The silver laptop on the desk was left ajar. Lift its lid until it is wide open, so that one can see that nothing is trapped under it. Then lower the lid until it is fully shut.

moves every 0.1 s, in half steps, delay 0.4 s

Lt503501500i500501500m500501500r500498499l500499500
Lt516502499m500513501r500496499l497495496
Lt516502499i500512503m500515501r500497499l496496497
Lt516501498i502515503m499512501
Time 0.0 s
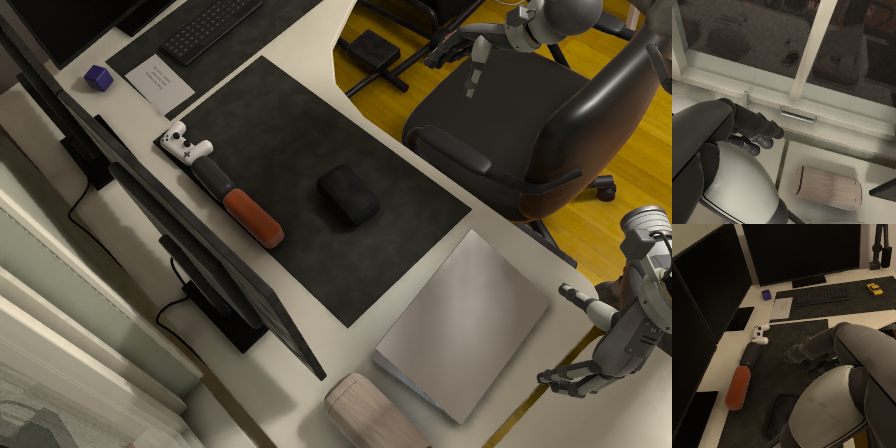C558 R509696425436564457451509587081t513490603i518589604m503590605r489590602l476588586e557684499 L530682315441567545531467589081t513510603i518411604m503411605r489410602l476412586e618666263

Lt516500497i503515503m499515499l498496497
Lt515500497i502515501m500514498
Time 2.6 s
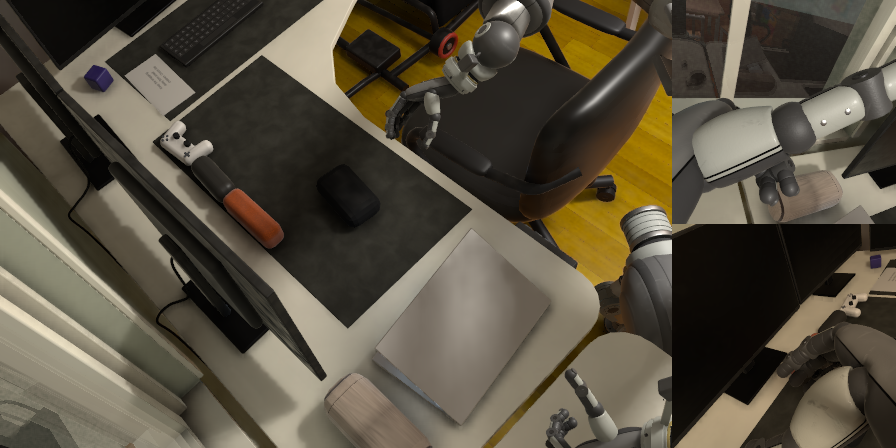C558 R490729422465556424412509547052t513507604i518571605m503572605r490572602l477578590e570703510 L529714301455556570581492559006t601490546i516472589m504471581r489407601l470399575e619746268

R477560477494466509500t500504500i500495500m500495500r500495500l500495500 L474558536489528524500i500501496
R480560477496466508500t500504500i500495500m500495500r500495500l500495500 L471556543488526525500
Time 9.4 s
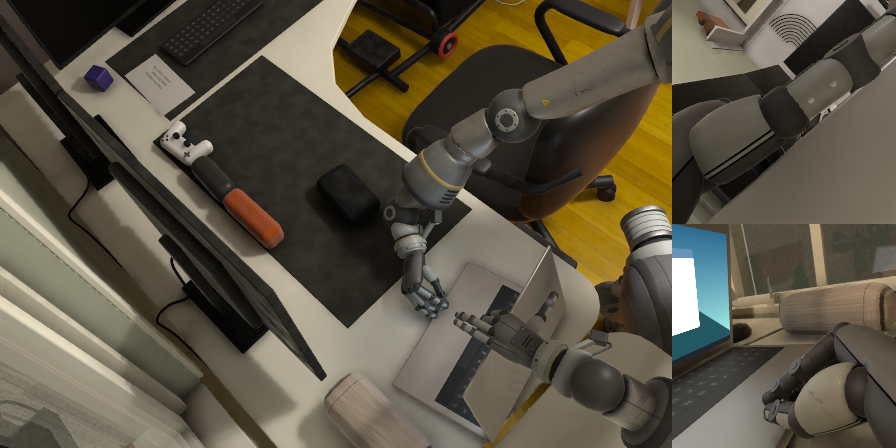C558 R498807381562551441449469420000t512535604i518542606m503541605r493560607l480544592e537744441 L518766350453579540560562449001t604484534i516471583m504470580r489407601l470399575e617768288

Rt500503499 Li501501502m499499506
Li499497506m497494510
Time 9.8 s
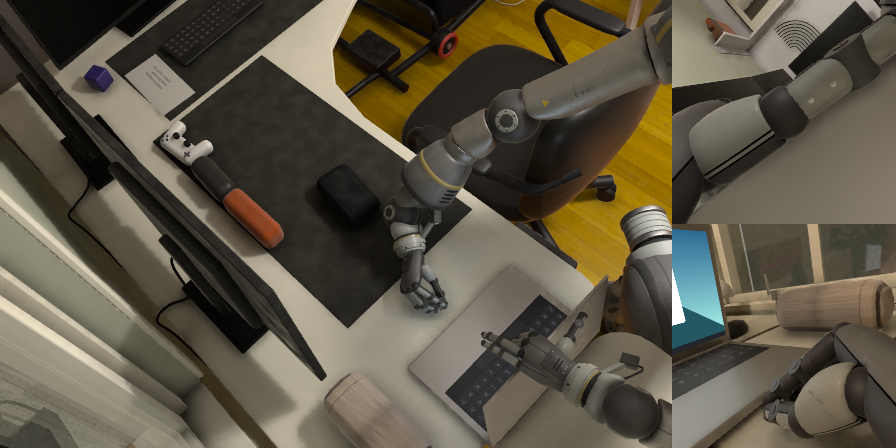C558 R498808382561552441448470420000t512535604i518542606m503541605r490547604l482544591e537744441 L527767342451577541559564450000t604484534i517477574m507475574r489407601l470399575e629759279

Li500494506m500499498
Li500499500m501502496
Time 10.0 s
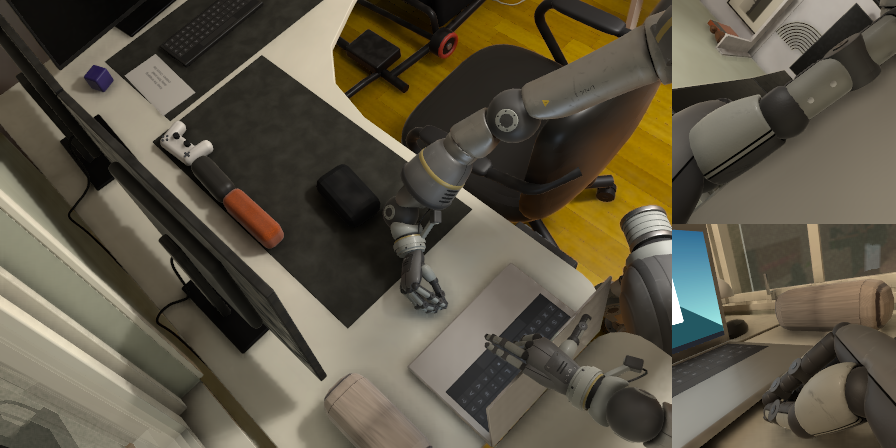C558 R498808382561553441448470420000t512535604i518542606m503541605r490547604l482544591e537744441 L527767342451577542558564450000t604484534i518477576m506475578r489407601l470399575e631757278

Rt501503499 Li500504495m501503496
Li500505494
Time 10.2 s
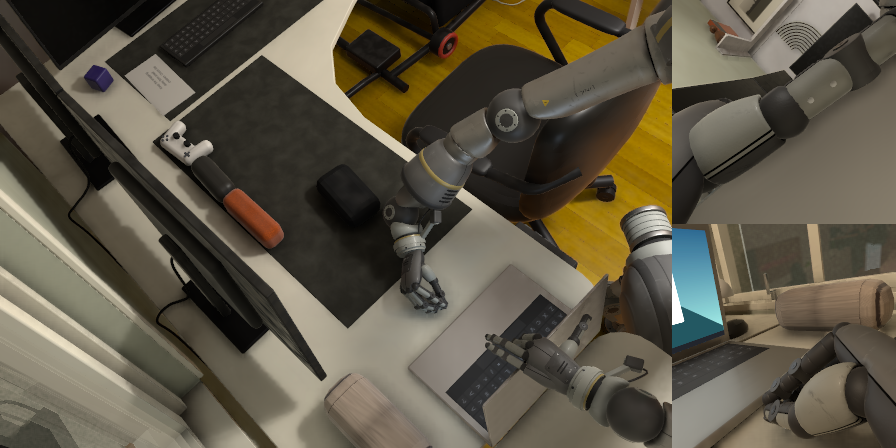C558 R498808382561553441448470420000t512535604i518542606m503541605r490547604l482544591e537744441 L528767341451577542559564451001t604484534i516472582m504470585r489407601l470399575e631757278

Lm500502498
Li500502498m500502497
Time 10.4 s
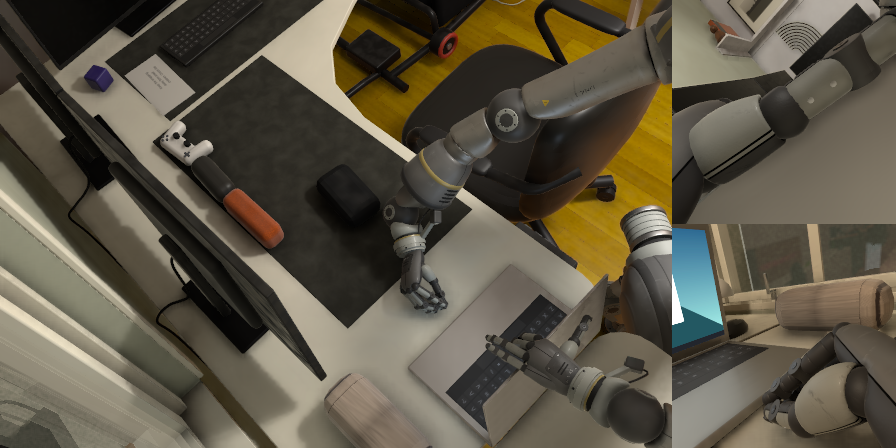C558 R498808382561553441448470420000t512535604i518542606m503541605r490547604l482544591e537744441 L528767341451577542558564451003t604484534i517468586m504469583r489407601l470399575e631757278

Li500503497m500502496
Li499504496
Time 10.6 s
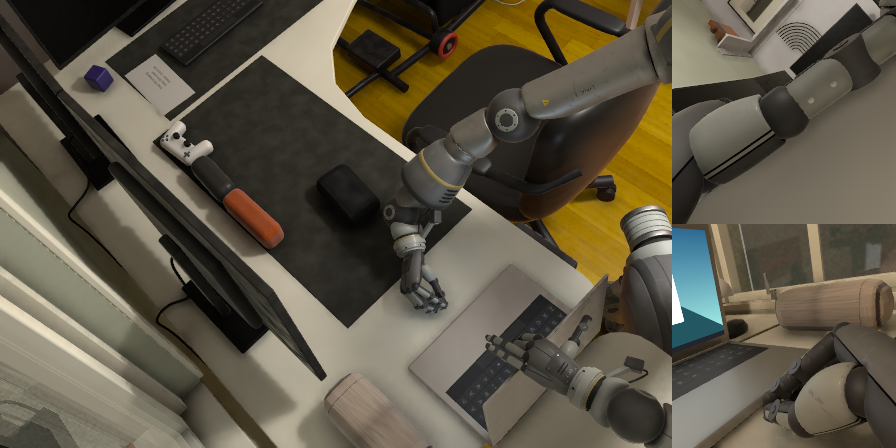C558 R498808382561553441448470420000t512535604i518542606m503541605r490547604l482544591e537744441 L528767341451577542558564451002t604484534i516470584m505470582r489407601l470399575e631757278

Li499504496m501502496
Li499503496
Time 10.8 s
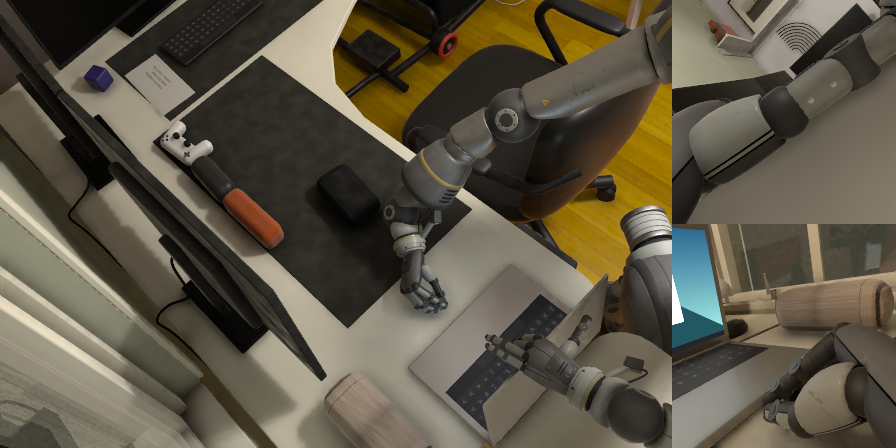C558 R498808382561553441448470420000t512535604i518542606m503541605r490547604l482544591e537744441 L527767341451577542558564451000t604484534i516472581m505471582r489407601l470399575e631757278

Lm501501498
Li500501498m500501500
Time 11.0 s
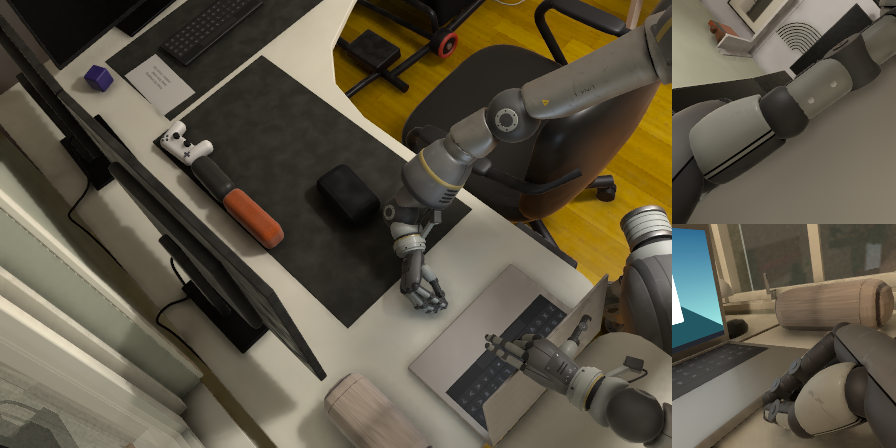C558 R498808382561553441448470420000t512535604i518542606m503541605r490547604l482544591e537744441 L527767341451577542558564451000t604484534i516473580m505471580r489407601l470399575e631757278

Li501499499m499499502
Lm499498503
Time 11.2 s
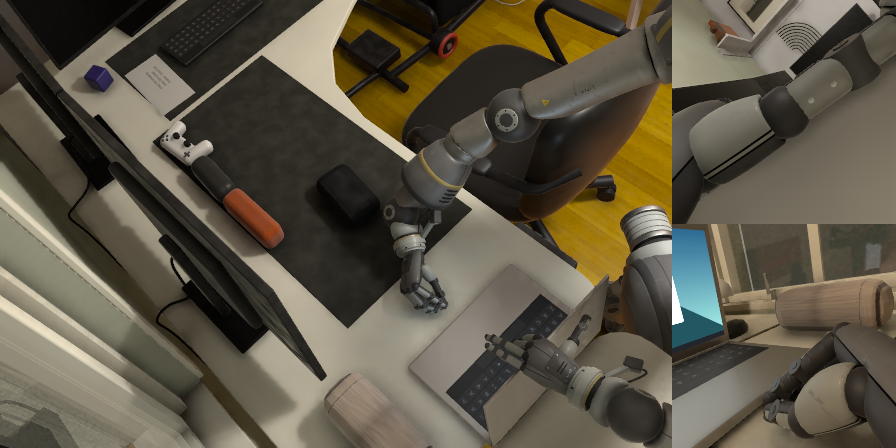C558 R498808382561553441448470420000t512535604i518542606m503541605r490547604l482544591e537744441 L527767342451577542558564451000t604484534i516475579m505472579r489407601l470399575e631757278

Li501498499m499498503
Li500500499
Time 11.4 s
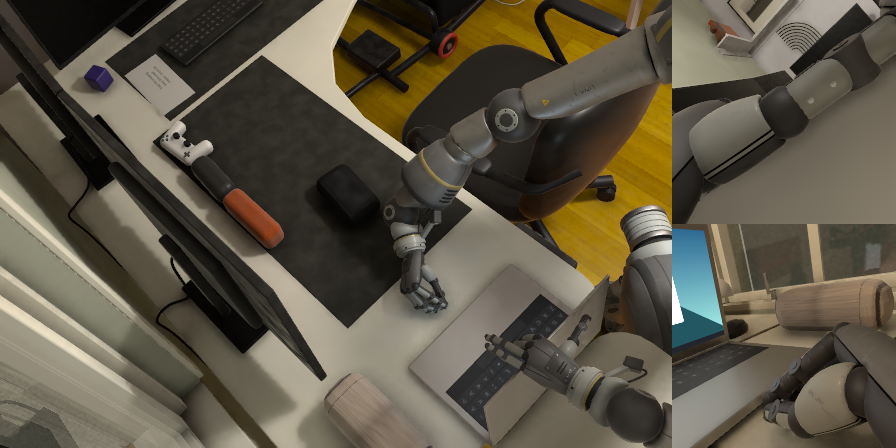C558 R498808382561553441448470420000t512535604i518542606m503541605r490547604l482544591e537744441 L527767342451577542558564451000t604484534i516475579m505472579r489407601l470399575e631757278

Lm500501500
Li499503499m500501498
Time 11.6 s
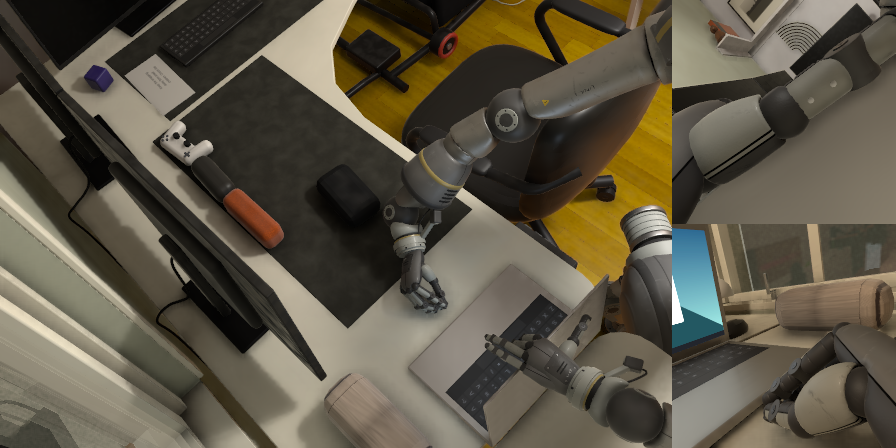C558 R498808382561553441448470420000t512535604i518542606m503541605r490547604l482544591e537744441 L527767342451577542558564451000t604484534i516474580m505471581r489407601l470399575e631757278

Li499504499
Li498505498m501501498
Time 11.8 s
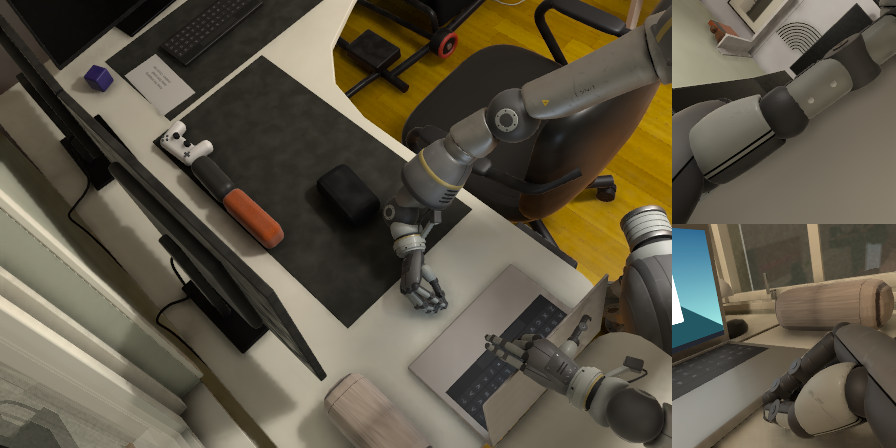C558 R498808382561553441448470420000t512535604i518542606m503541605r490547604l482544591e537744441 L527767341451577542558564451000t604484534i517472580m504470582r489407601l470399575e631757278

Li499505497m501501498
R504510507 Li499504495m502501497
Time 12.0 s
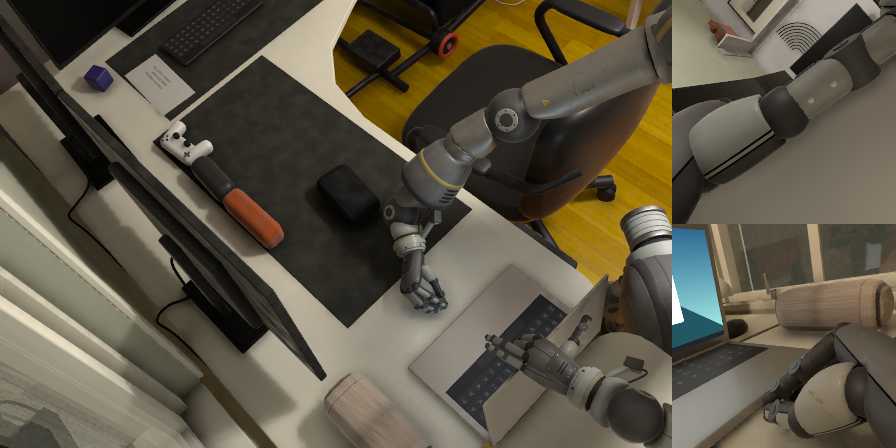C558 R498808382561553441448470420000t512535604i518542606m503541605r490547604l482544591e537744441 L527767341451577542558564451000t604484534i517472580m504470582r489407601l470399575e631757278

R504484507 Li500503494m501501497
R505462504 Li501501496
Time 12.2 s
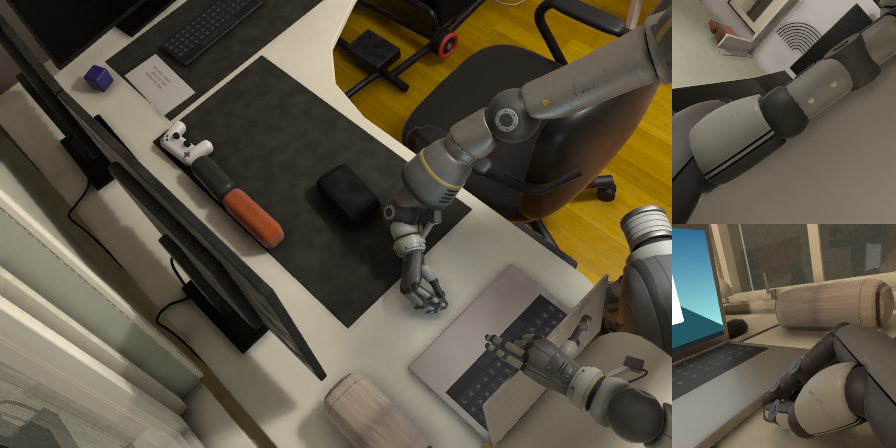C558 R498808382561553441448470420000t512535604i518542606m503541605r490547604l482544591e537744441 L527767341451576542558564451000t604484534i516474581m504471581r489407601l470399575e631757278

R507460496503502498500 Li502499498m499500501
R516478485505504497500 Li502497499
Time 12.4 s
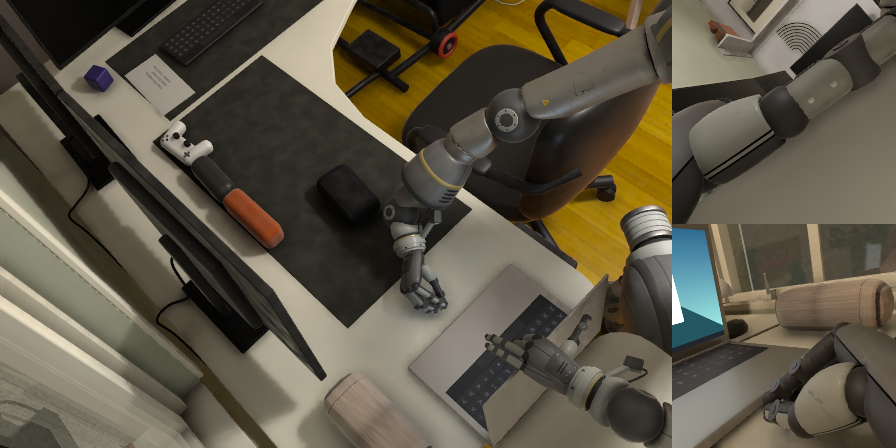C558 R498808382561553441448470420000t512535604i518542606m503541605r490547604l482544591e537744441 L527767342451576542558564451000t604484534i516475581m505471581r489407601l470399575e631757278

R531492470508506494500 L502502499500500500500i501497499m498499503
R542494458512508492500 Li500498499
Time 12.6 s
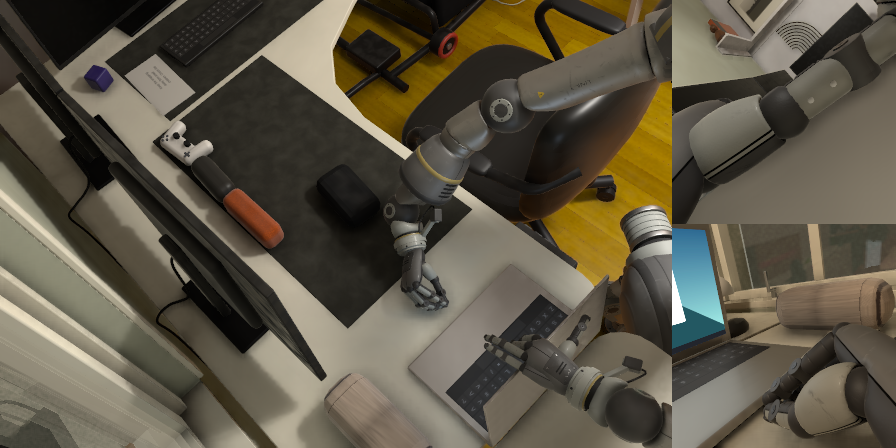C558 R498806382562553442448472419000t512535604i518542606m503541605r489543602l479544592e535741444 L527768342451577542559564451000t604484534i516476579m506472579r489407601l470399575e631757278

R554496448513508491500 Li498500501m499500502
R556502444513508491500 Li498503501m500500499
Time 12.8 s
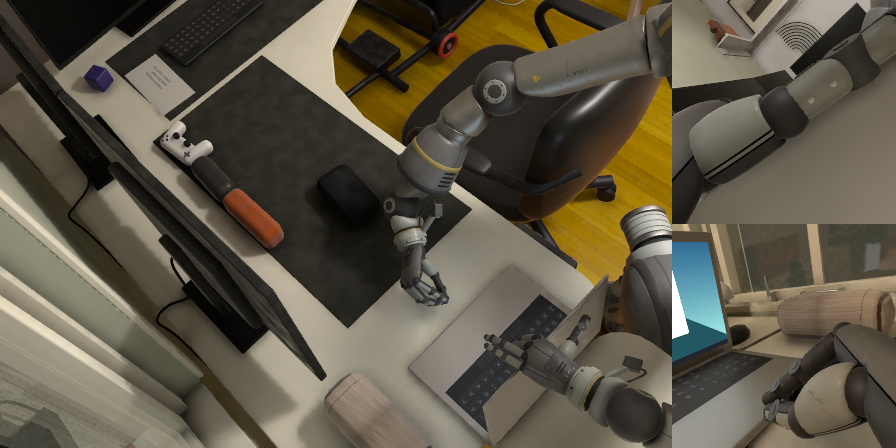C558 R499802381561554442447473419000t512535604i518542606m503541605r490542602l477544592e533734449 L527767341451577542558564451000t604484534i517474580m505471580r489407601l470399575e631757278

R555506442510508493500 Li497505499m501501499
R551506447507506496500 Li497506498
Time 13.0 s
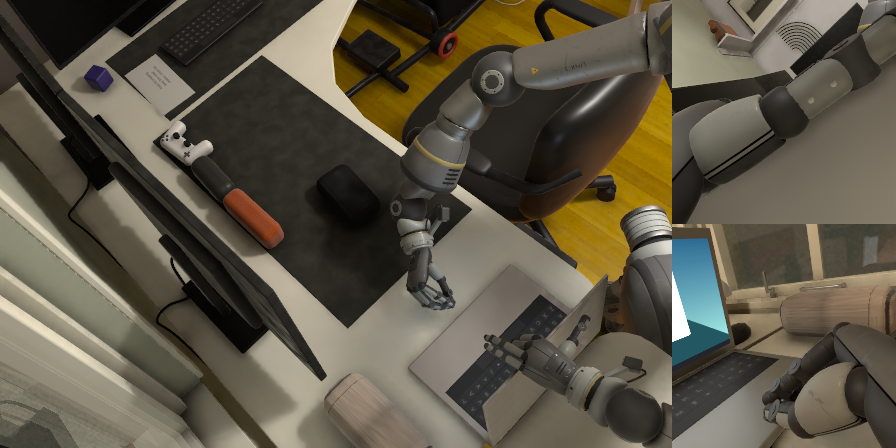C558 R502801378561554442445477420000t512535604i518542606m503541605r490542602l477544592e532731452 L527767341451577541558564451000t604484534i518472579m504471581r489407601l470399575e631757278

R543510457 Li498506497m501500499
R531516467502500499500 Li501505496
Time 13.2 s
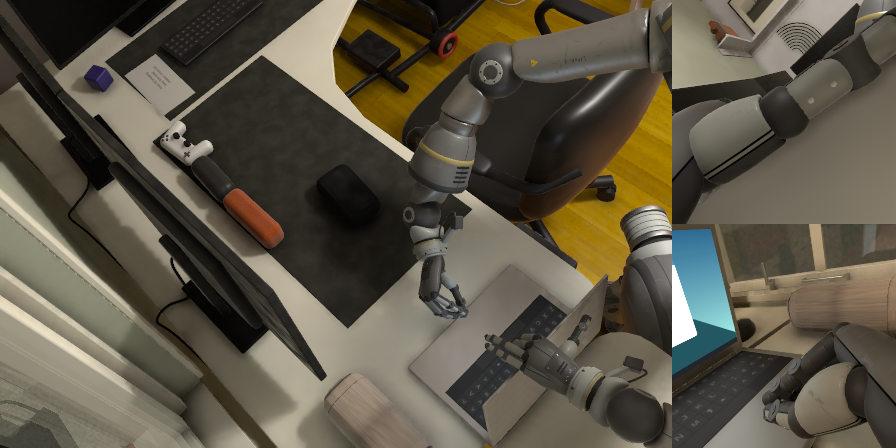C558 R508800372561555443442483421000t512535604i518542606m503541605r490542602l477544592e531727454 L527767341451576541558564451000t604484534i517471580m504471582r489407601l470399575e631757278

R517524482 Li502503495m500500499
R506528494 Li502499497
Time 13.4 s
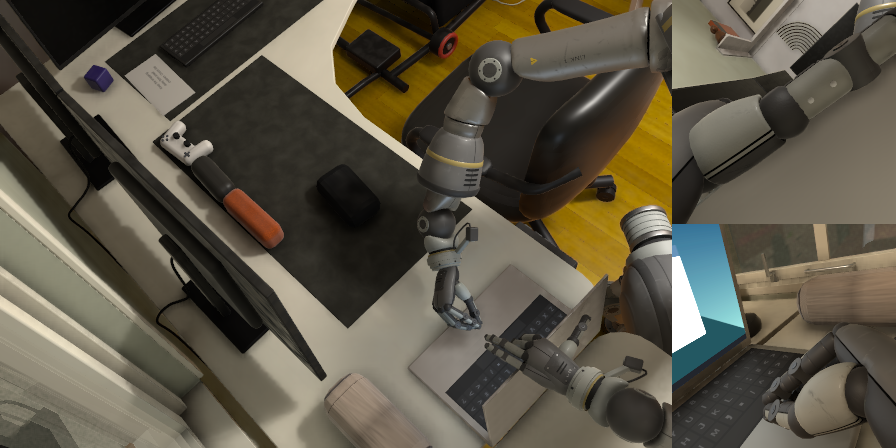C558 R514801366561556443439487422000t512535604i518542606m503541605r490542602l477544592e531726454 L527767341451577541558564451000t604484534i515474581m504471581r489407601l470399575e631757278

R500530500 Li502497500
R501528502 L500502500i502496500
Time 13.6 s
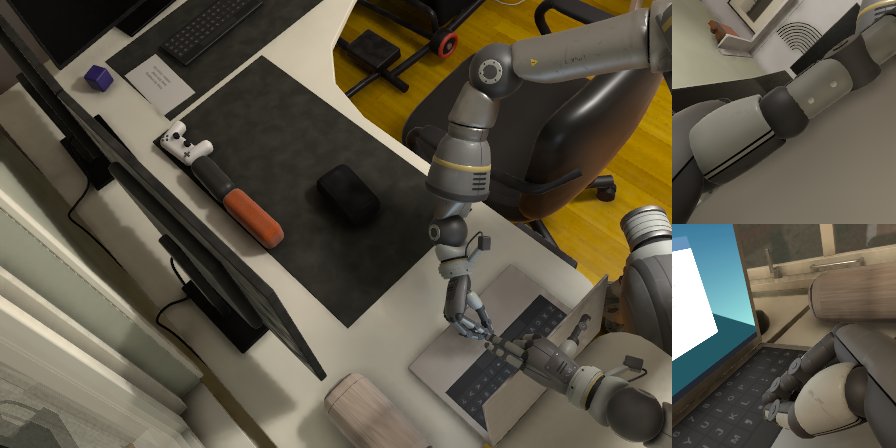C558 R518802362561556443439488422000t512535604i518542606m503541605r490542602l477544592e531727453 L527767342451577541558564451000t604484534i514476581m505471581r489407601l470399575e631757278

R499530506 Li501496499
R491532511 L492504503i500498498
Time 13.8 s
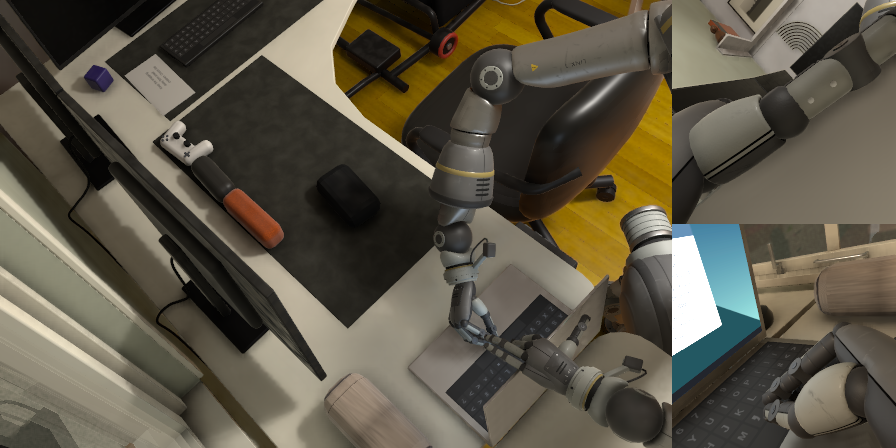C558 R519804360561556444439488422000t512535604i518542606m503541605r490542602l478543592e532729451 L527767341451577541558564451000t604484534i516476580m505471581r489407601l470399575e631757278

R477530520 L478504510i499501499m500501499
R464530529 L463502517i499503500
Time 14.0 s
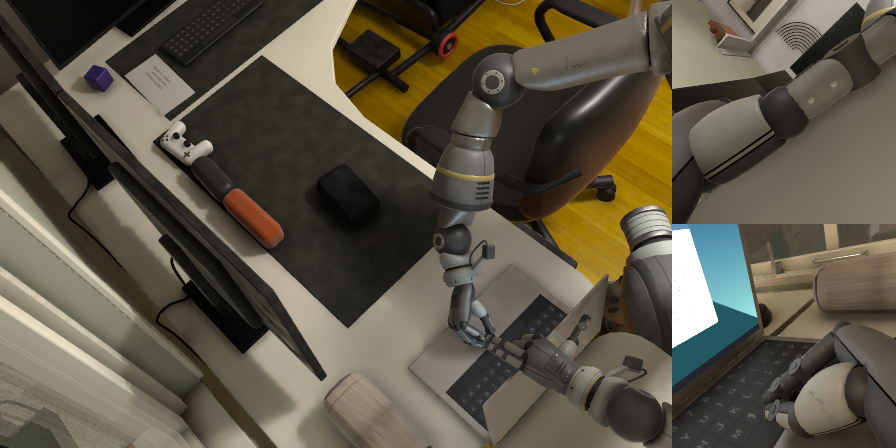C558 R519806360561556443439487422000t512535604i518542606m503541605r490540601l482541590e532730450 L527767341451577541558564450000t604484534i517473581m505471581r489407601l470399575e631757278

R454530535 L455500523i499503501
R450530537 L453500526
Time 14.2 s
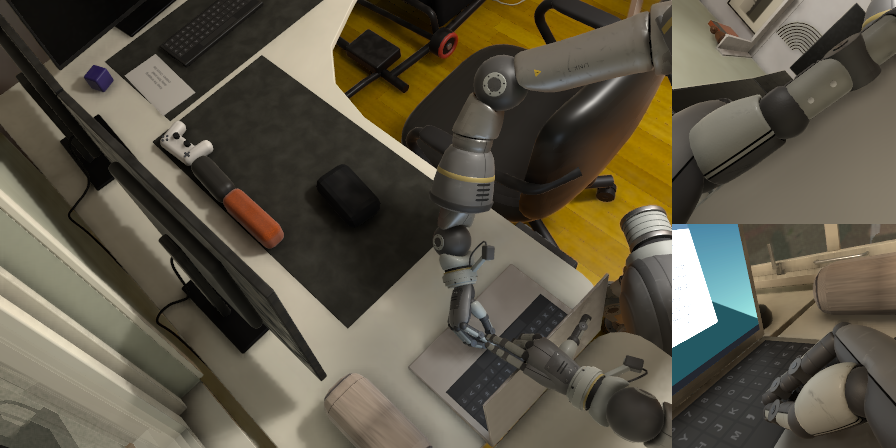C558 R519806360561555443439487422000t512535604i518542606m503541605r491539600l483541590e532731449 L527767342451577541558564450001t604484534i518471580m505471581r489407601l470399575e631757278

R450530537 L450500526
R453530538 L452502525
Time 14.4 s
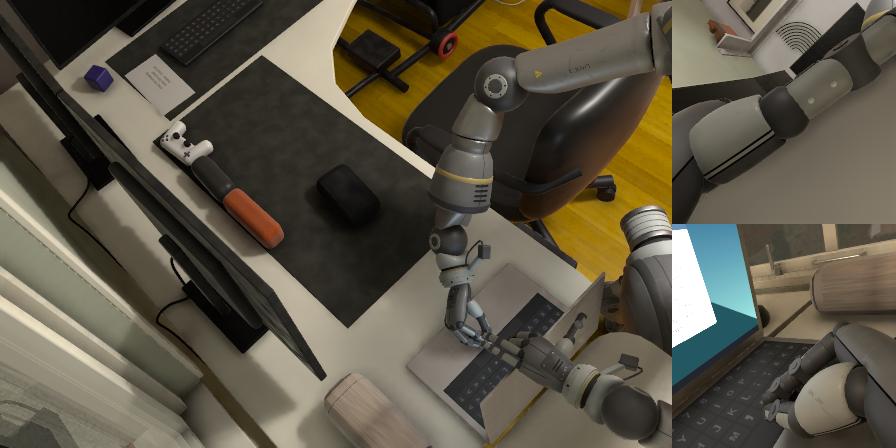C558 R516806361561555443439487422000t512535604i518542606m503541605r491538599l483540590e532731449 L525768343451577541558564450000t604484534i517472579m505471580r489407601l470399575e629759279

R457530536 L457502521m500500501
R463530531 L462500518
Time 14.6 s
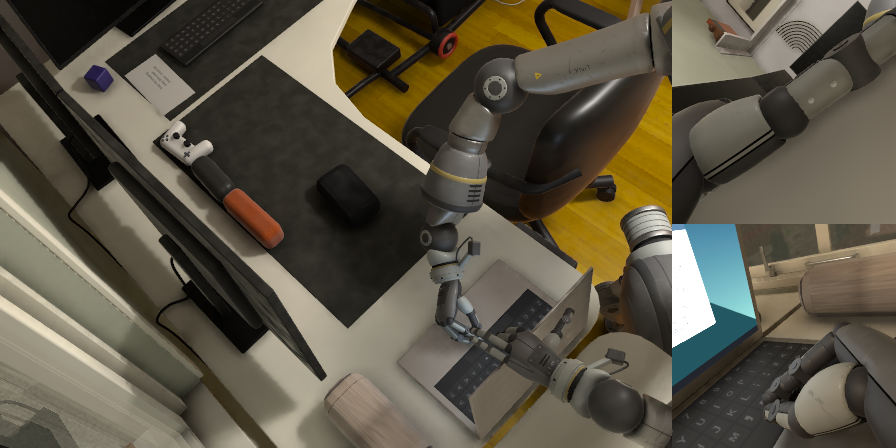C558 R512806363561555443439487422000t512535604i518542606m503541605r491538599l483540590e532731448 L521767345451577542558564451000t604484534i517473580m505472580r489407601l470399575e625762282

R473530525 L473500513
R483530521 L481500508
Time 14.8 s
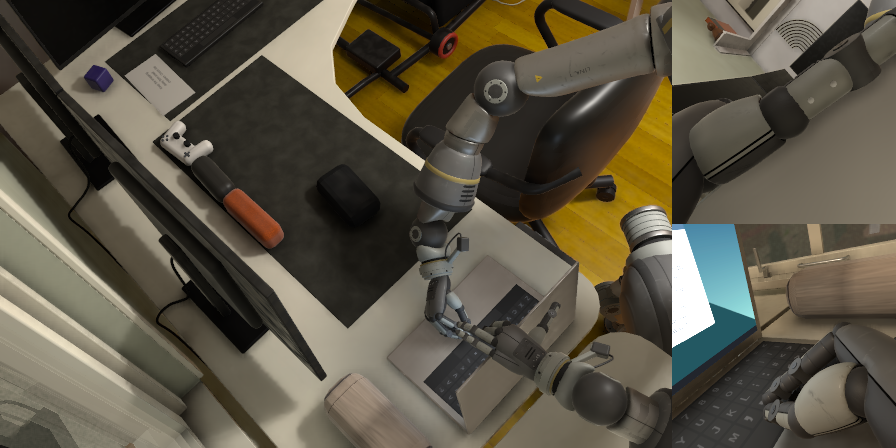C558 R507806366561555443439487422000t512535604i518542606m503541605r491538599l483540590e532732446 L516767348451577541558564451000t604484534i517474580m505472580r489407601l470399575e619765285

Li499500499
hold
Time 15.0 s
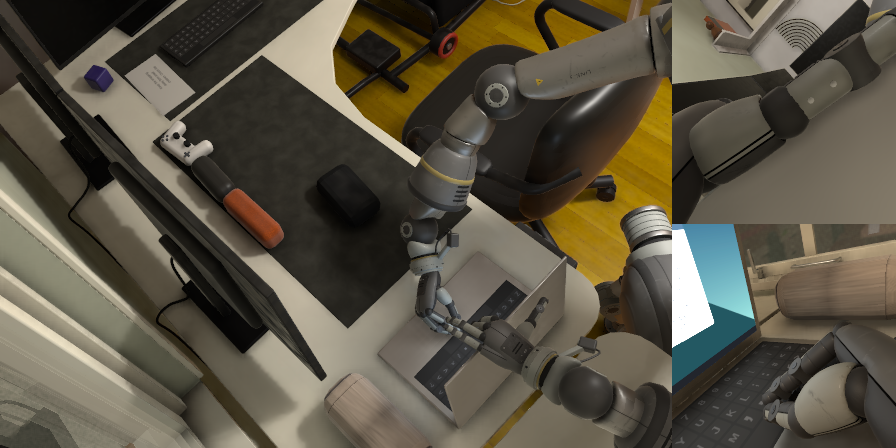C558 R503806368561555443439487422000t512535604i518542606m503541605r491538599l483540590e532732445 L512767351451577542558564451000t604484534i517474580m505472581r489407601l470399575e615767288

Li499501498m500499499
hold
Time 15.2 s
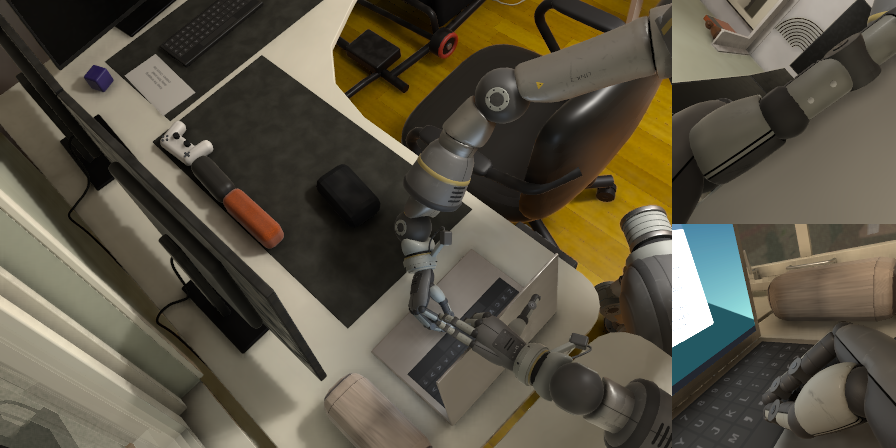C558 R500806370561555443439487422000t512535604i518542606m503541605r491538599l483540590e532733444 L510767352451577542558564451000t604484534i517474580m505472581r489407601l470399575e612769289

Li500502497
Li501502497
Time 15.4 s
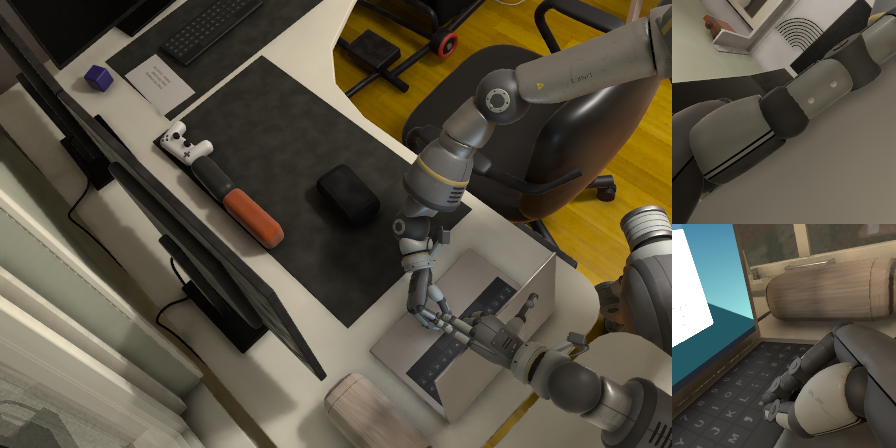C558 R500806370561555443439487422000t512535604i518542606m503541605r491538599l483540590e532733443 L509767352451577542558564451000t604484534i516473580m505472581r489407601l470399575e611769290

Li502502497m501501499
Lm500501500
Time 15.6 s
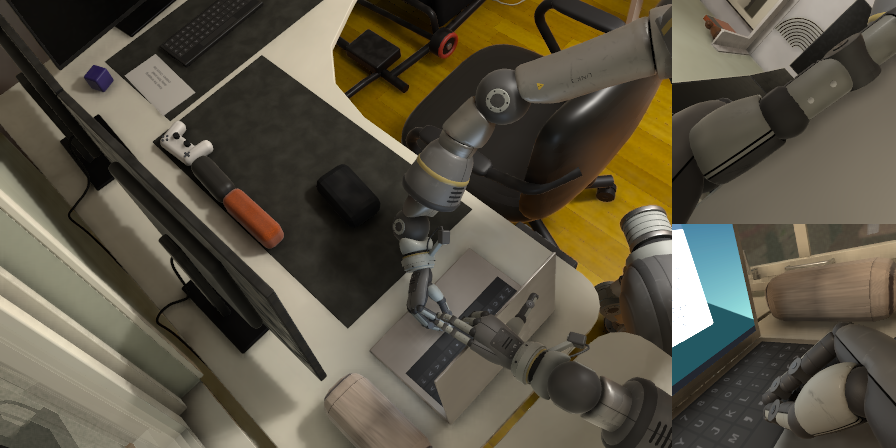C558 R500806370561555443439487422000t512535604i518542606m503541605r491538599l483540590e532733443 L509767352451577541558564451000t604484534i516473580m505471581r489407601l470399575e611769290

Li501502498
Li500502498
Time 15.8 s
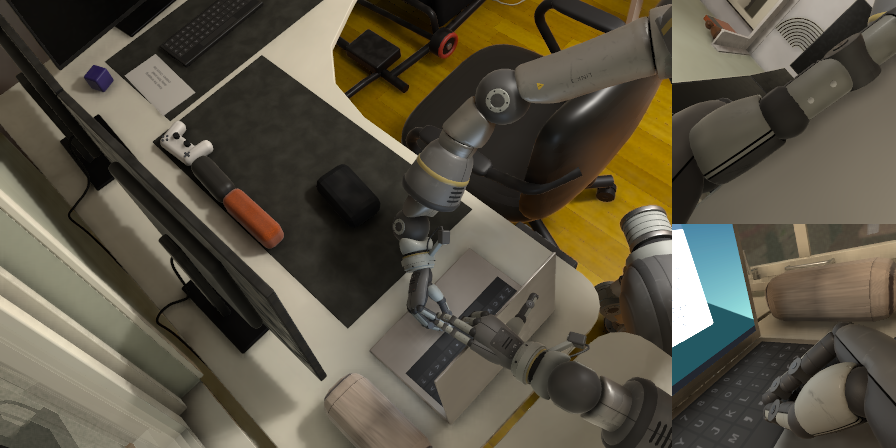C558 R500806370561555443439487422000t512535604i518542606m503541605r491538599l483540590e532733443 L509767352451576541558564451000t604484534i516474580m505471580r489407601l470399575e611769290

Li498502498
hold
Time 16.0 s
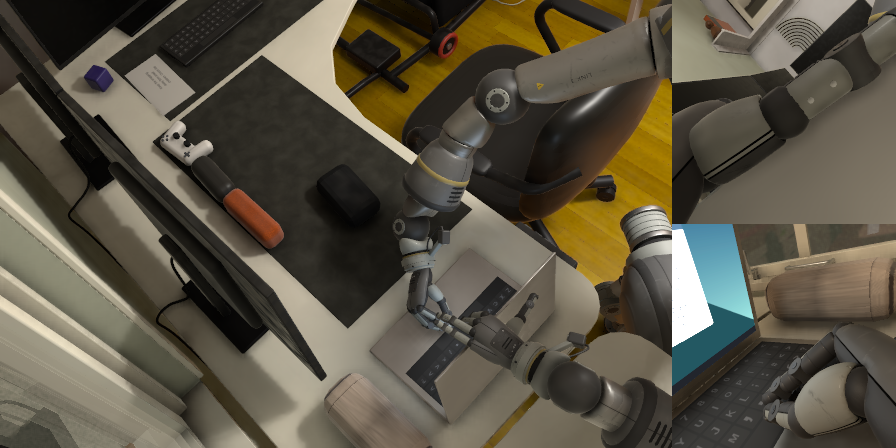C558 R500806370561555443439487422000t512535604i518542606m503541605r491538599l483540590e532733443 L509767352451576541558564451000t604484534i517474580m505471580r489407601l470399575e611769290

Li498502498
Li498501498
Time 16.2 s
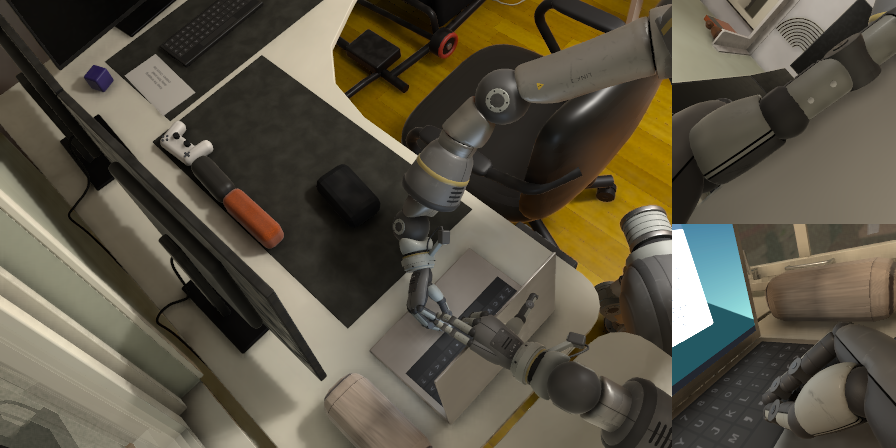C558 R500806370561555443439487422000t512535604i518542606m503541605r491538599l483540590e532733443 L509767352451576541558564451000t604484534i517474580m505471581r489407601l470399575e611769290

hold
Li500500498
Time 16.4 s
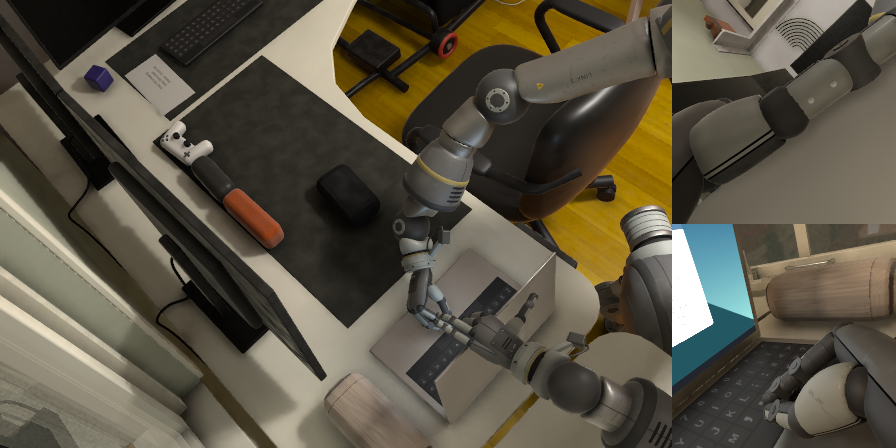C558 R500806370561555443439487422000t512535604i518542606m503541605r491538599l483540590e532733443 L509767352451576542558564451000t604484534i516474580m505471581r489407601l470399575e611769290

Li502500498
hold
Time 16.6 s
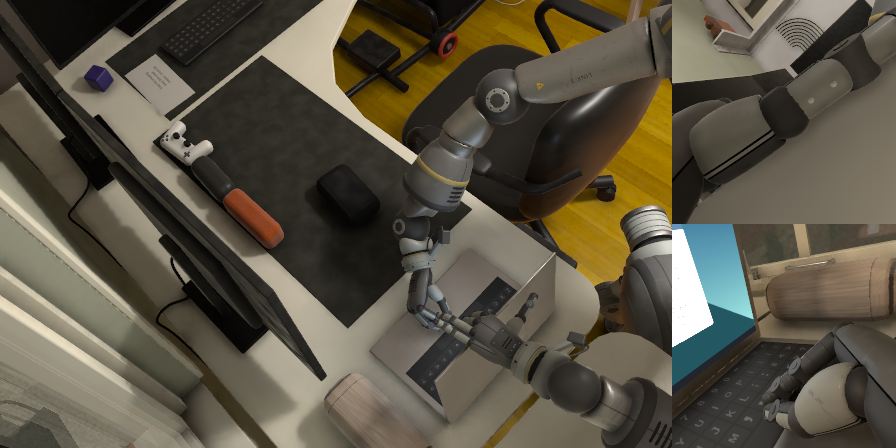C558 R500806370561555443439487422000t512535604i518542606m503541605r491538599l483540590e532733443 L509767352451576541558564451000t604484534i516474580m505471581r489407601l470399575e611769290

Li502501498
hold
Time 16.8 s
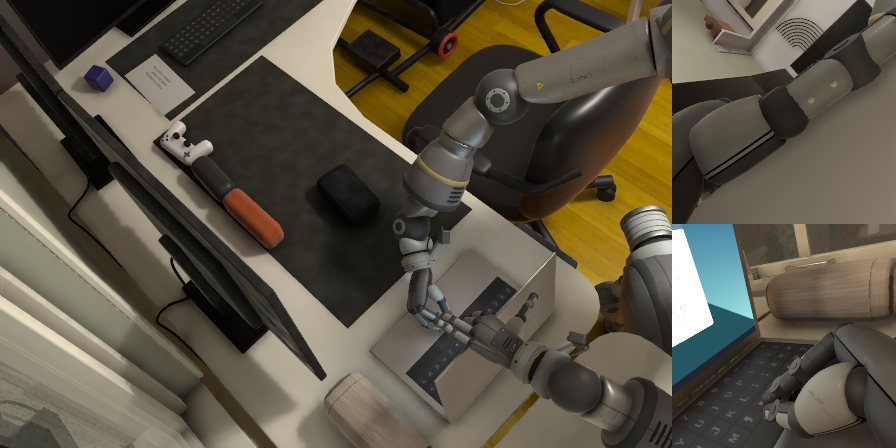C558 R500806370561555443439487422000t512535604i518542606m503541605r491538599l483540590e532733443 L509767352451576541558564451000t604484534i515474580m505471581r489407601l470399575e611769290

Li501502498
Li500503498m501500499
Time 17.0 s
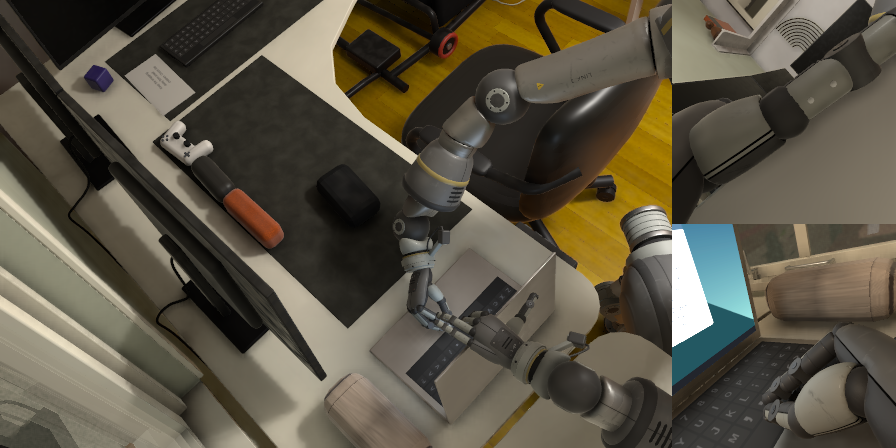C558 R500806370561555443439487422000t512535604i518542606m503541605r491538599l483540590e532733443 L509767352451576541558564451000t604484534i516473580m505471581r489407601l470399575e611769290

Li498503498
hold
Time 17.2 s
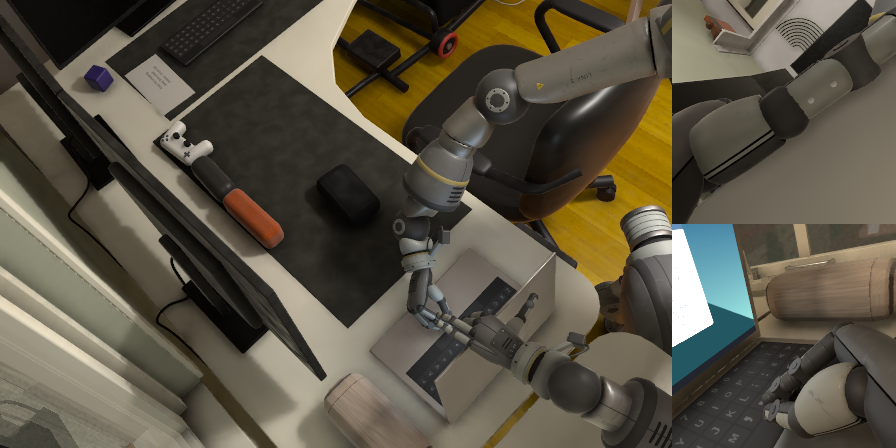C558 R500806370561555443439487422000t512535604i518542606m503541605r491538599l483540590e532733443 L509767352451576541558565451000t604484534i517473580m505471581r489407601l470399575e611769290

Li498502498
Li498502498m499500500
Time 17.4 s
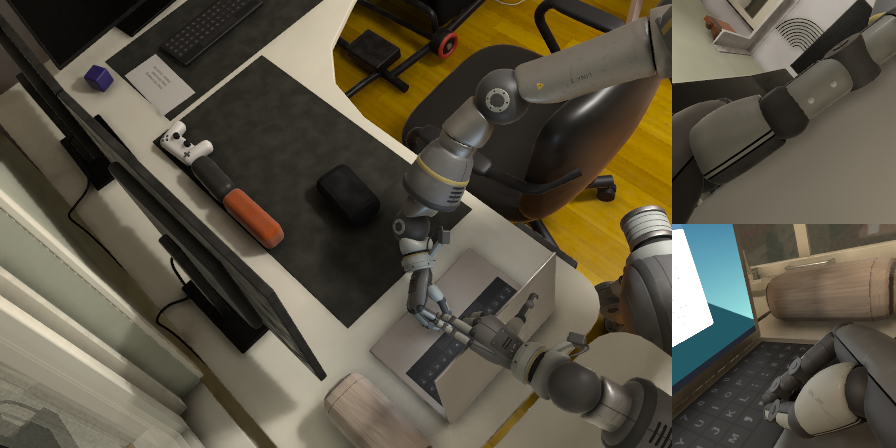C558 R500806370561555443439487422000t512535604i518542606m503541605r491538599l483540590e532733443 L509767352451576541558565451000t604484534i518473580m505471581r489407601l470399575e611769290

Li498501498
R500534512 L496500498i499501498
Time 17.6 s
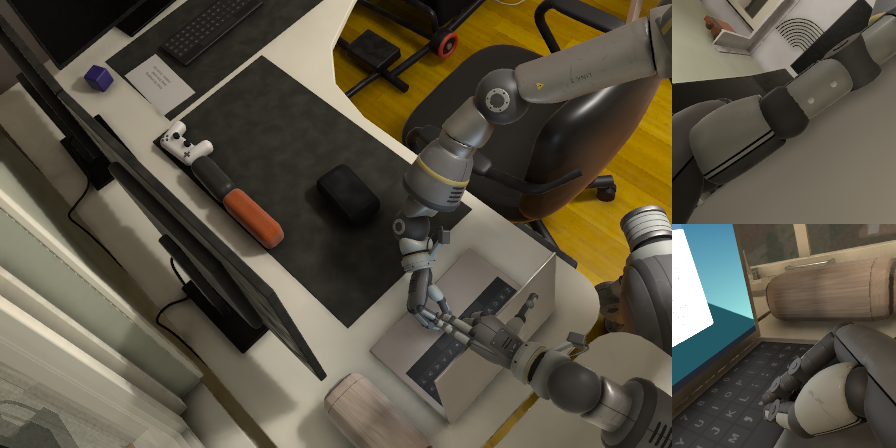C558 R500806370561555443439487422000t512535604i518542606m503541605r491538599l483540590e532733443 L509767352451576542558564451000t604484534i517474580m505471580r489407601l470399575e610769290

R499538513 L496496498500502500500i501500498
R499540513 L499492496500504500500i502500497
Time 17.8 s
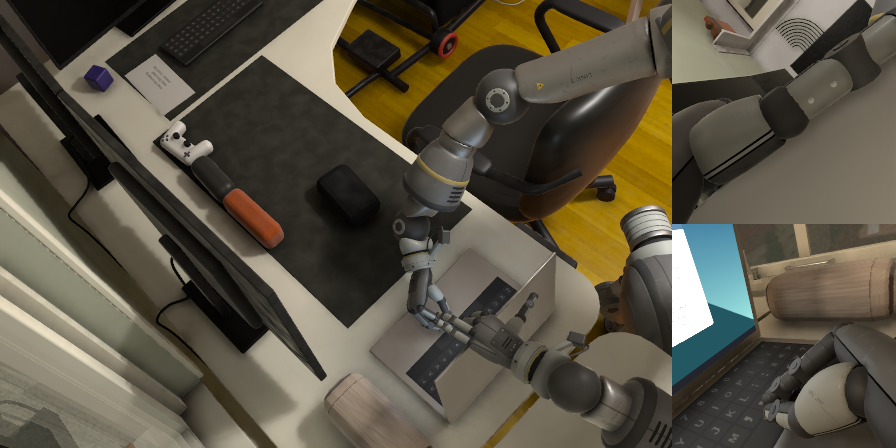C558 R500806370561555443439487422000t512535604i518542606m503541605r491538599l483540590e532733443 L509767352451576541558564451000t604484534i516474580m505471580r489407601l470399575e611769290

R497542514 L503492491e504490488
R498542516 L511494483502504499500i502501495m501502499e513488484
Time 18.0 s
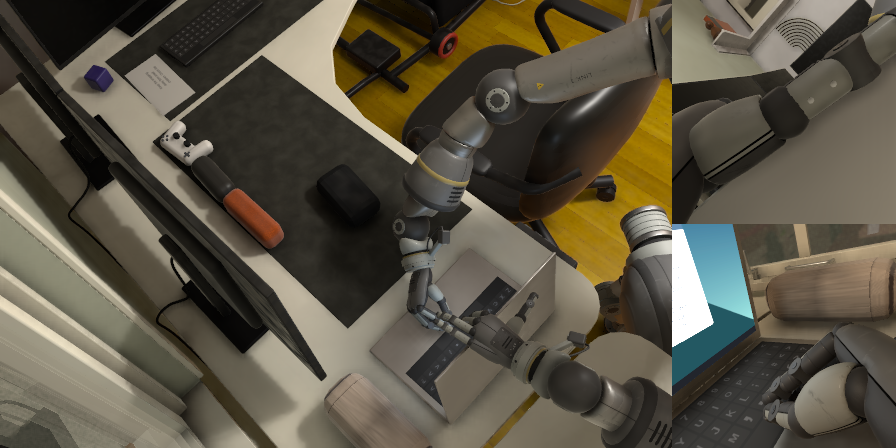C558 R500806370561555443439487422000t512535604i518542606m503541605r491538599l483540590e532733443 L509767352451576541558564451000t604484534i515474580m505471580r489407601l470399575e611769290

R498542518 L518496476500504500500i502504493m501503496
L526498466499504498500i501507490m501506491
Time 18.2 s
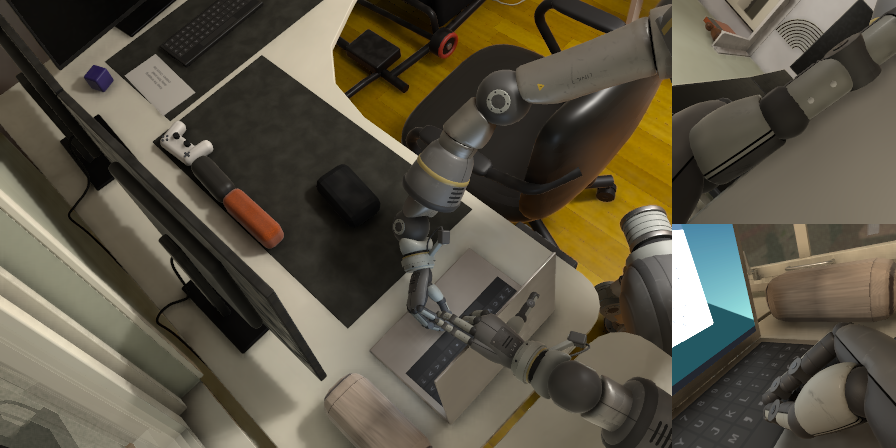C558 R500806370561555443439486422000t512535604i518542606m503541605r491537599l484540590e532734443 L509766352451576542558565450000t604484534i516473581m504471581r489407601l470399575e610769290

R498542518 L534500461499506498500i500507490m501507490
L535504458500506500500i498507490m500507490
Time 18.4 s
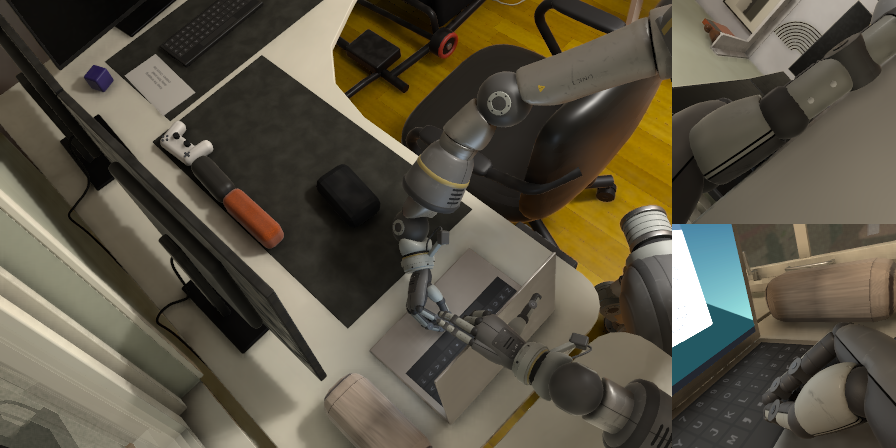C558 R499806370561555443439486422000t512535604i518542606m503541605r491536598l484539589e533734442 L510765351451576542557565449002t604484534i517470583m504469584r489407601l470399575e610768289

L535508458500506500500m500507490
L534512461502506499500i497507490m499507489
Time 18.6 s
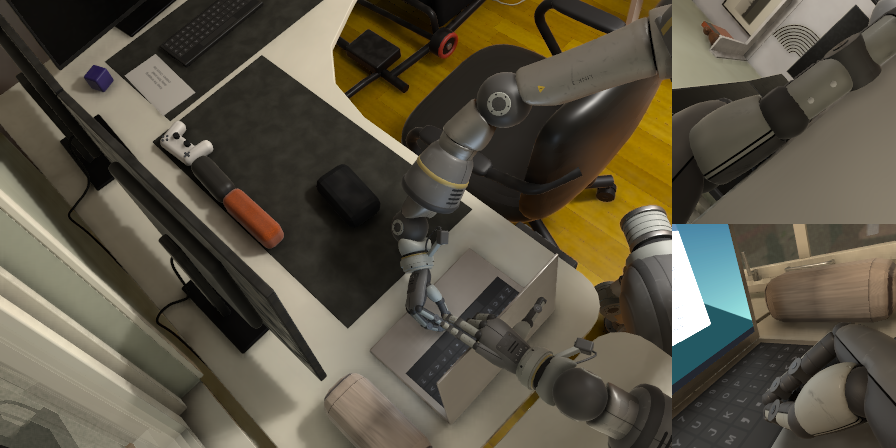C558 R499806370561555443439486422000t512535604i518542606m503541605r491536598l484539589e533734442 L512765349452576543556565448004t604484534i517468585m505468586r489407601l470399575e612766287

L529512464
L520512472499504498500
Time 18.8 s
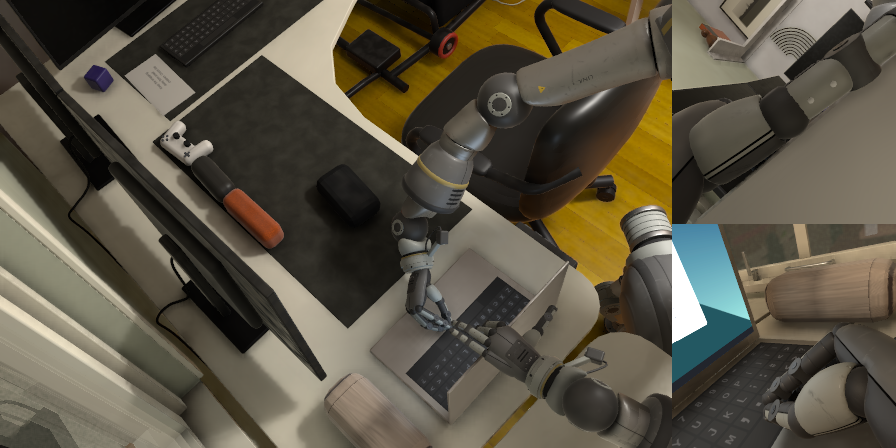C558 R499806370561555443439486422000t512535604i518542606m503541605r491536598l484539589e533734442 L516765346453577544555564447003t604484534i517469584m505468584r489407601l470399575e615763283

L513510480i499507491m500506490
Li501507491m501506490
